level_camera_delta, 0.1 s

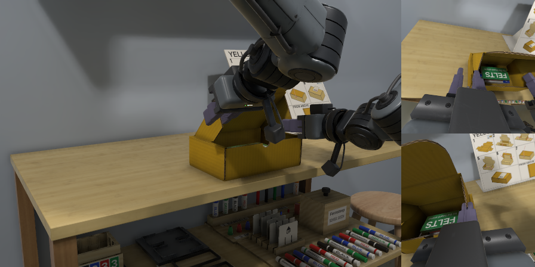R 205 162 862, -51 15 85, 86 3 51, 2. L 33 116 714, -38 51 77, 89 -1 45, 25. Base. Camera 254, 0 21 98, 100 0 0

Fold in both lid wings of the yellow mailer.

R500500500500500501498 L481465498485520501522 B500500500
